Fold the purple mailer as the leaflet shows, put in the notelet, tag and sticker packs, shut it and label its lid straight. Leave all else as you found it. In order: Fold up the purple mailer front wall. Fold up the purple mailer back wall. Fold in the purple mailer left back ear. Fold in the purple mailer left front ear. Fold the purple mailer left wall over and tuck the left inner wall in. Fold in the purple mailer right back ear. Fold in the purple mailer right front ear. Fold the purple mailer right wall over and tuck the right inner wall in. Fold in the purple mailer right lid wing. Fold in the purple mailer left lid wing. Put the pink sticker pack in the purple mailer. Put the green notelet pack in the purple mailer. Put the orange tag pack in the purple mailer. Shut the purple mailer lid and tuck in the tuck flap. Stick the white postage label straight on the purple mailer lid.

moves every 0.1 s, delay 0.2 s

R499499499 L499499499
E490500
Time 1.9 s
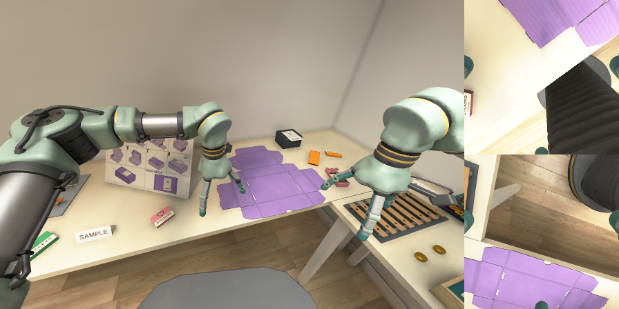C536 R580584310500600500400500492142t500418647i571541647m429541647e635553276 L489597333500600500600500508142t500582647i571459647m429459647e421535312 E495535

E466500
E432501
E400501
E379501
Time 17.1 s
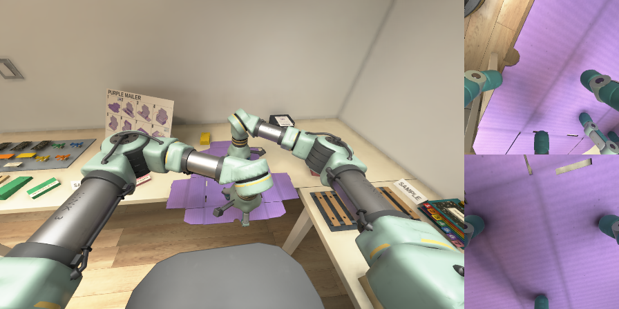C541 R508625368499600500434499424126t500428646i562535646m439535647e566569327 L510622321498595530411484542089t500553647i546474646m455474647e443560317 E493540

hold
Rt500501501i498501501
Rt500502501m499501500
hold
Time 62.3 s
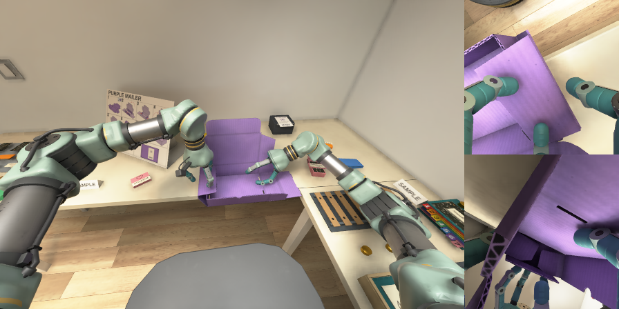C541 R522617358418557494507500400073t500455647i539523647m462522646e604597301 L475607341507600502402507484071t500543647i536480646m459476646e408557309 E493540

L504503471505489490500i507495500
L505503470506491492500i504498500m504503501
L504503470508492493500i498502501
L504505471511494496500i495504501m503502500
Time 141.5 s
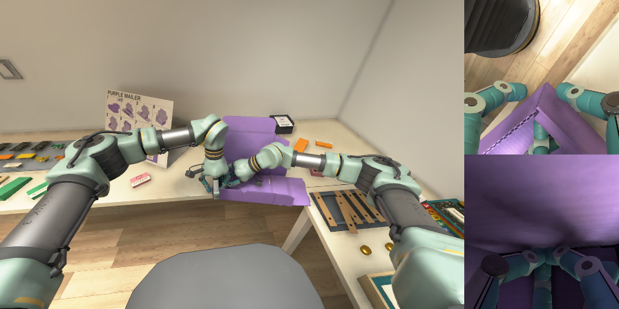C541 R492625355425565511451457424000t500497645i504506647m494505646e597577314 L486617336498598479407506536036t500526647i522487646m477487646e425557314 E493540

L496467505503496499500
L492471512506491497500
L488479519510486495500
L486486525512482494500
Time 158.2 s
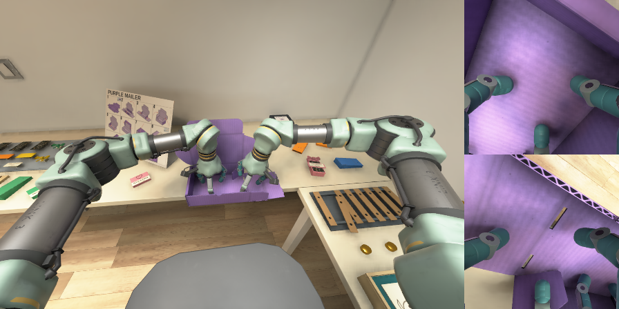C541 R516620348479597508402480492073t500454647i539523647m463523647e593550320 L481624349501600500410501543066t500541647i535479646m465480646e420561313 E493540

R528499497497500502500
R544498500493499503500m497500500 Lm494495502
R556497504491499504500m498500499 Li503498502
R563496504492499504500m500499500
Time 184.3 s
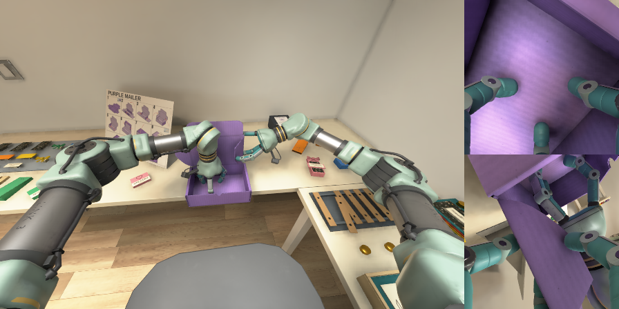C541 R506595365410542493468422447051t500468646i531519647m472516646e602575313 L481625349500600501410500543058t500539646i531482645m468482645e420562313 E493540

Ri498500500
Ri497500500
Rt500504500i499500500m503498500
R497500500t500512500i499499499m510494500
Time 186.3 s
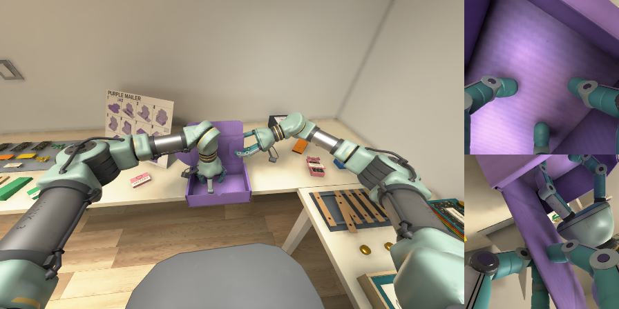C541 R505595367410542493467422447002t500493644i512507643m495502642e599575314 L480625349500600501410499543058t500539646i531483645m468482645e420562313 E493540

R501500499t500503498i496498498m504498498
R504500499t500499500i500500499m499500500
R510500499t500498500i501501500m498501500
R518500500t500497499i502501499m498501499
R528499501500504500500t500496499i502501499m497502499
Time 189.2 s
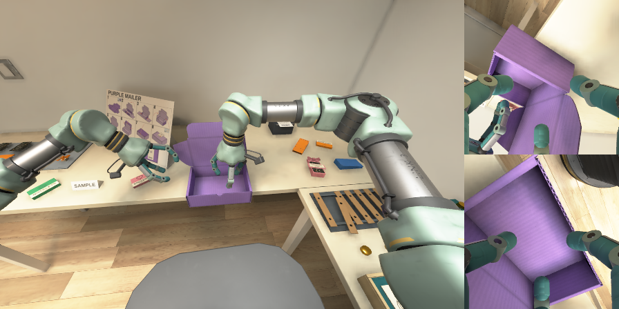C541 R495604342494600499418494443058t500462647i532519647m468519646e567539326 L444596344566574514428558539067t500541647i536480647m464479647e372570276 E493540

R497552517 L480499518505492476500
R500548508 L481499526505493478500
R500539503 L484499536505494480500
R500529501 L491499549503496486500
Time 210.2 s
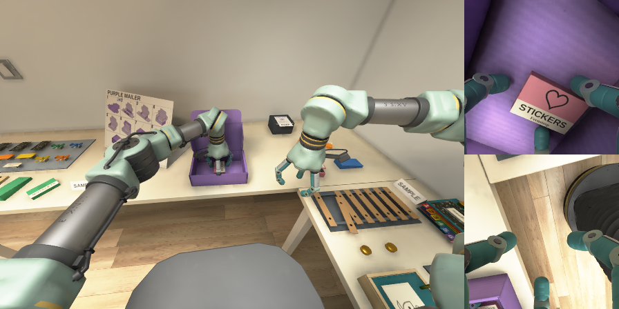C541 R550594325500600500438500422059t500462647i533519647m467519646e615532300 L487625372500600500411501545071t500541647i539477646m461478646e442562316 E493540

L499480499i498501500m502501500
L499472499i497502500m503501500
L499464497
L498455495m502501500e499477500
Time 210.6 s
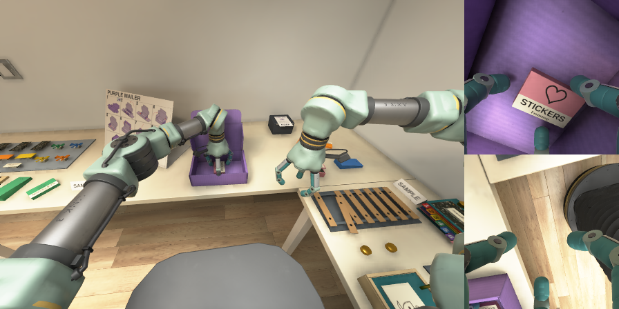C541 R550594325500600500438500422059t500462647i533519647m467519646e615532300 L487620372500600500411500545070t500541647i538478647m462478646e442559316 E493540

L494455486
L488463473
L484475463
L484485462
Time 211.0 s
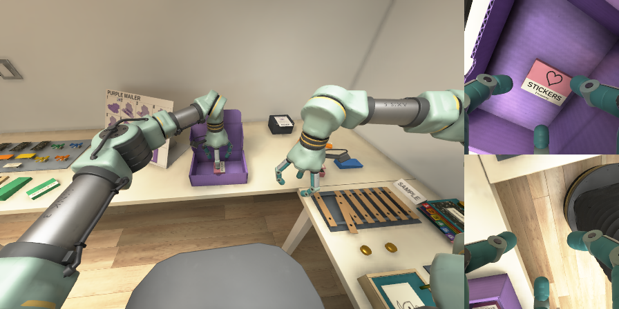C541 R549594325500600500438500422059t500462647i533519647m467519646e615532300 L485608369500600500411500545067t500541647i536479647m464479646e438552316 E493540

L487492469
L492496480
hold
hold
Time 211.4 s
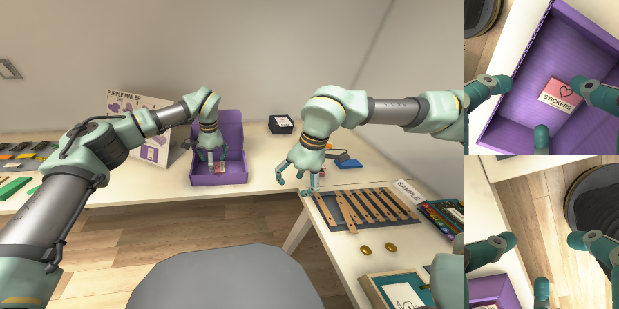C541 R550594325500600500438500422059t500462647i533519647m467519646e615532300 L482604359500600500411500545067t500541647i536479647m464479646e427551315 E493540

hold
hold
R508500495500505499500t500503500i497498500m503498500
R518502491500511499500t500508498i490494497m509495498
R530505487500518500500t500502500i498498500m502499500
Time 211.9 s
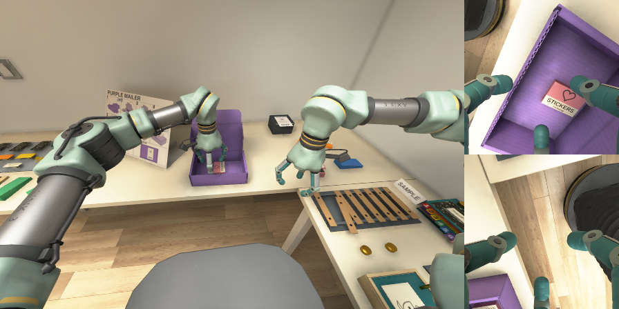C541 R550594325500600500437500422059t500463647i533519647m467519646e616532300 L481604358500600500411500545067t500541647i536479647m464479646e426551314 E493540

R536506484500522500500t500509498i489493497m511494497
R539507483500525500500t500498501i503502501m497501501
R540507483500525500500m497502501
R540507483500526500500t500495501
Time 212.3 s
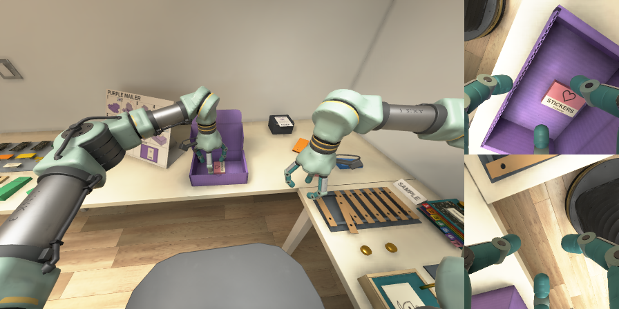C541 R559596322500600500424500435042t500470645i525514645m475514645e624536291 L481604358500600500411501545067t500541647i536479647m464479646e426551314 E493540

R539507483500526500500
R540507483500526499500
R540507483500526499500
R540507483500525499500
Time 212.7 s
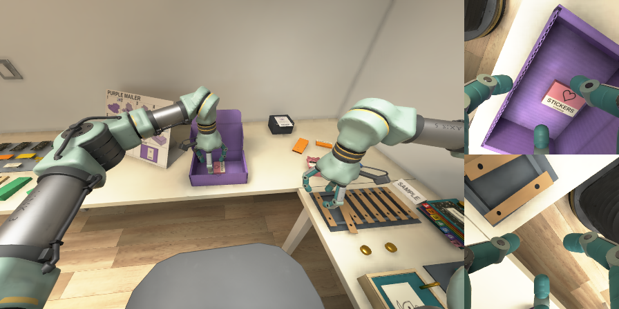C541 R571598317499600500409500458052t500466646i530517646m470517646e633541279 L481604358500600500411501545067t500541647i536479647m464479646e426551314 E493540

R540507483500526500500
R540507483500526500500
R540507483500525500500
R537506484499523499500
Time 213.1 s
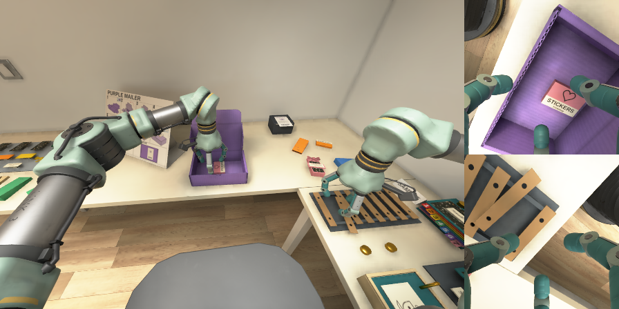C541 R584601312500600500401500484053t500465646i530517646m470517646e639548266 L481604358500600500411501545067t500541647i536479647m464479646e426551314 E493540

R531505487500520499500
R521503491
R511501494500507500500
R504499497500503500500
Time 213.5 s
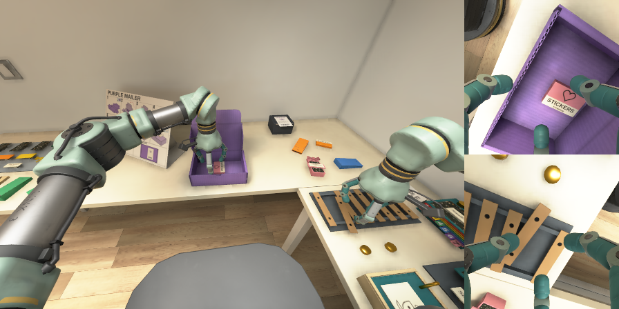C541 R595603307500600500400500509053t500465646i530517646m470517646e642553255 L481604358500600500411501545067t500541647i536479647m464479646e425551315 E493540

hold
hold
hold
hold
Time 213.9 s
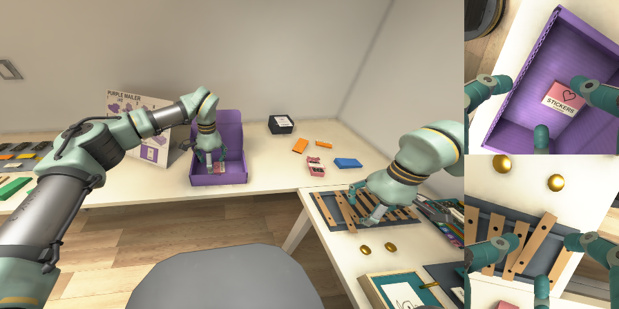C541 R597604307500600500401500513053t500465646i530517646m470517646e643554254 L481604358500600500411501545067t500541647i536479647m464479646e426551314 E493540

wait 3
R496507498t500503499i497498499m503498499
R494516497t500511497i487492496m513492496
R492525496t500504499i495497499m506497499
R492530496t500512497i485492495m515491495
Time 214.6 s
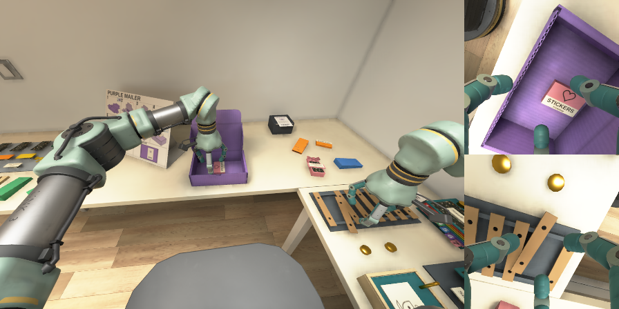C541 R596606307500600500401500513044t500469645i526515645m474515645e643554254 L481604358500600500411501545067t500541647i536479647m464479646e426551314 E493540

R492530496t500495502i506504502m494504502
R492527496
R494518497
R496510498
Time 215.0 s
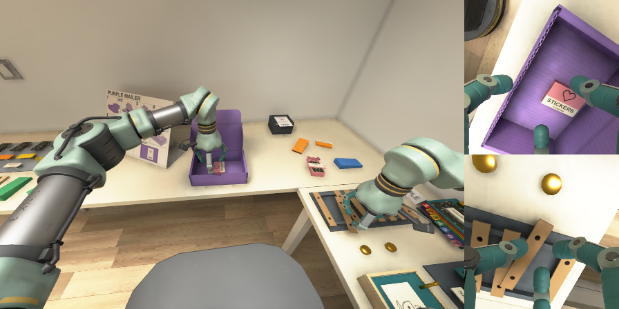C541 R594615306500600500401500513039t500471646i523514645m477514645e643555255 L481604358500600500411500545067t500541647i536479647m464479646e426551314 E493540

Ri502501501
R499500499
hold
hold
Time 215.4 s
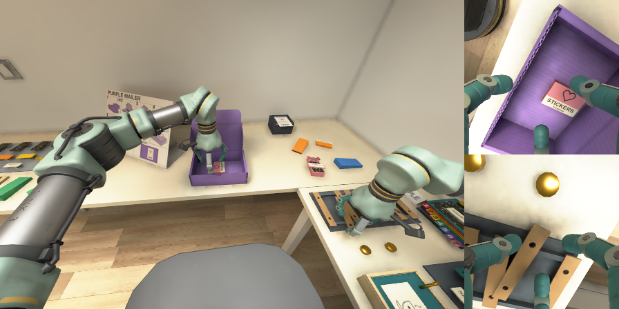C541 R593618305500600500401500513048t500468647i528517647m473516646e643555255 L481604358500600500411501545067t500541647i536479647m464479646e426551314 E493540

R500505499
R501511499
R501515499
R500514499
R497510500
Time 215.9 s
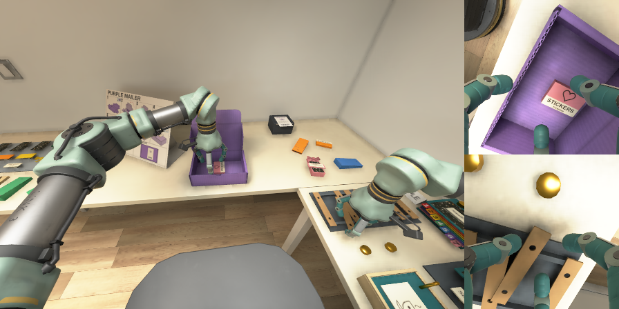C541 R594621306500600500401500513048t500468647i528517647m472516646e643556255 L481604358500600500411501545067t500541647i536479647m464479646e426551314 E493540

R494505502
R493501503
R494499504
hold
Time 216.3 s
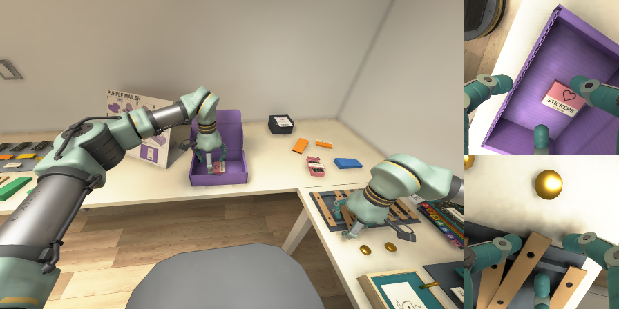C541 R592624306500600500401500513048t500468647i528517647m472516646e642556257 L481604358500600500411500545067t500541647i536479647m464479646e426551314 E493540

hold
hold
hold
R500499499t500504500i496498500m503498501
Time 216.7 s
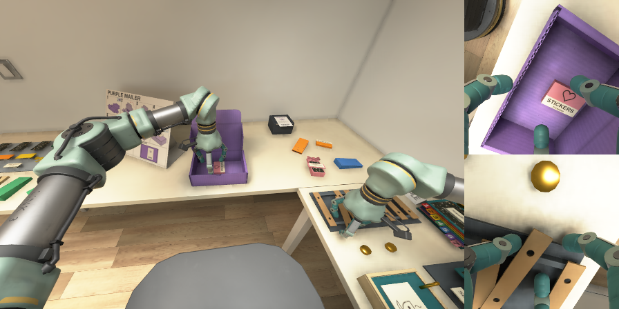C541 R592624307500600500401500513048t500468647i528517647m472516646e642555258 L481604358500600500411501545067t500541647i536479647m464479646e426551314 E493540

R502499499t500512500i489494500m509494501
Rt500512500i489494500m510494500
R502498499t500512500i489493500m511493500
R501498499t500503499i496497498m505497498
Rt500504499i495497498m506497498
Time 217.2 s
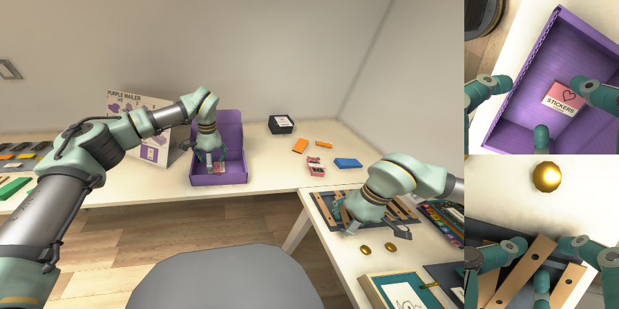C541 R592624307500600500401500513029t500478647i519512647m480511647e642555258 L481604358500600500411501545067t500541647i536479647m464479646e426551314 E493540

Rt500505498i496497498m505497498
hold
hold
hold
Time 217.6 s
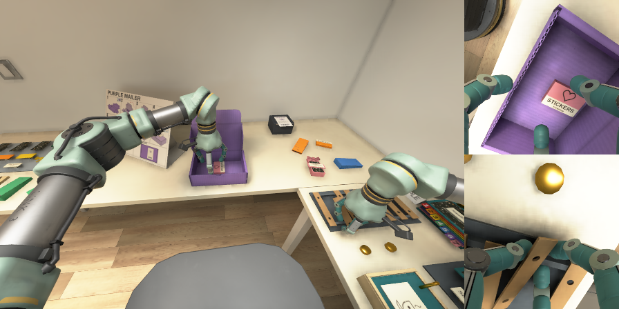C541 R593624307500600500401500513018t500482646i513508645m485509646e642556257 L481604358500600500411501545067t500541647i536479647m464479646e426551314 E493540

Ri499500500
R499498498t500500499i503502501m500500499
R499498497t500493500i509506502m494503500
R499497496t500488500i513508501m490506500
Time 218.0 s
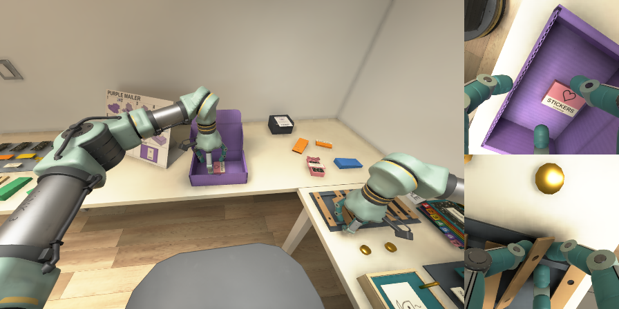C541 R593624307500600500401500513016t500482646i512507645m485509646e642556257 L481604358500600500411501545067t500541647i536479647m464479646e426551314 E493540

R498497497t500488501i511507501m490506501
R498496498t500493500
R496497499t500498500m497502500
R494497500
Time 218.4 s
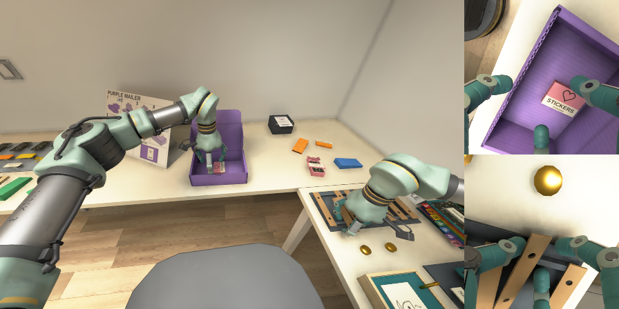C541 R593623306500600500401500513041t500470647i524514646m475514647e642556257 L481604358500600500411501545067t500541647i536479647m464479646e426551314 E493540

R493498500i501500500
R493498500
hold
hold
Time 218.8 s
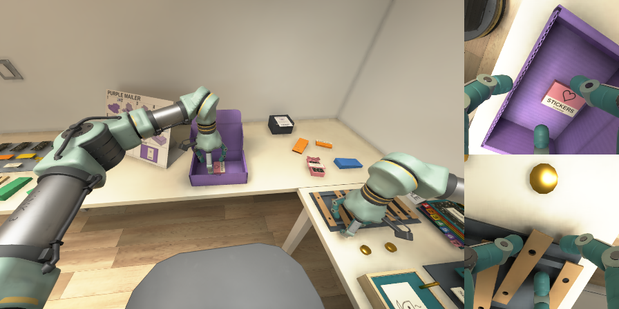C541 R591623307500600500401500513044t500470646i526515647m474515647e642555259 L481604358500600500411501545067t500541647i536479647m464479646e426551314 E493540

R498499499
hold
hold
hold
R501494499500498505500
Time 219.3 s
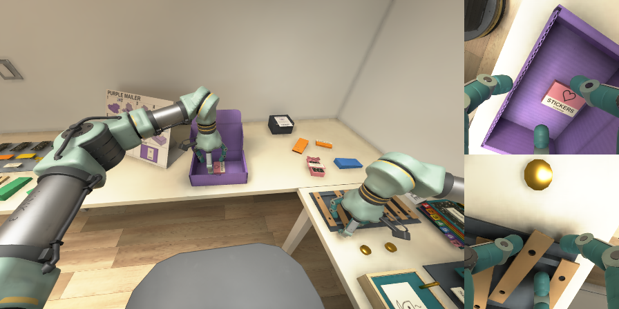C541 R590623307500600500401500513044t500470647i526515647m474515647e642555259 L481604358500600500411500545067t500541647i536479647m464479646e426551314 E493540

R504489499499496510500
R506485500499495515500
R506485503499494517500
R505488509500496516500
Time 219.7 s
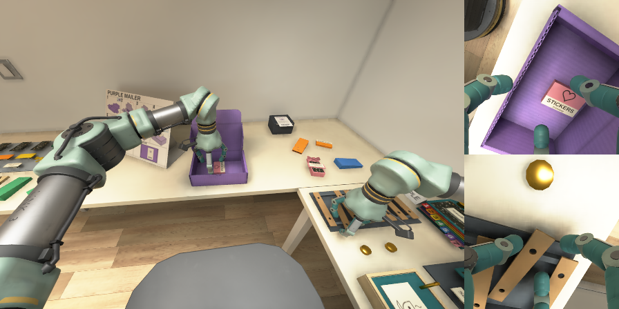C541 R591621307492600499401492510044t500470647i526515647m474515647e643556255 L481604358500600500411501545067t500541647i536479647m464479646e426551314 E493540

R503491515500497515500
R502494518499499513500
R501496518499499511500
R500497512
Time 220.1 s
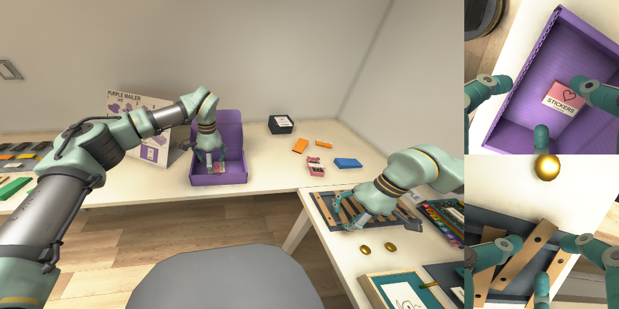C541 R592618310476597498403476506044t500470646i526515647m474515647e643557252 L481604358500600500411501545067t500541647i536479647m464479646e426551315 E493540

R500498506500500504500
hold
hold
hold
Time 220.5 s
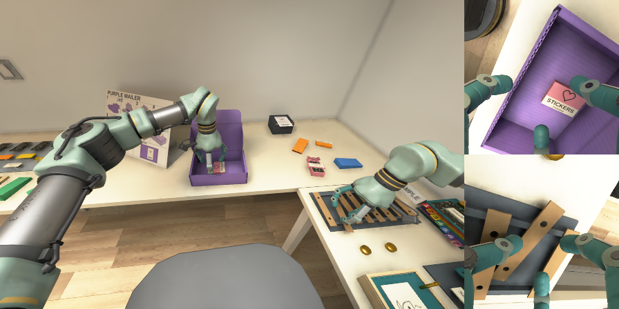C541 R592618314469595497405470506044t500470646i526515647m474515647e643556253 L481604358500600500411501545067t500541647i536479647m464479646e425551314 E493540

hold
R499502500
R499506500
R499510500
R499511500
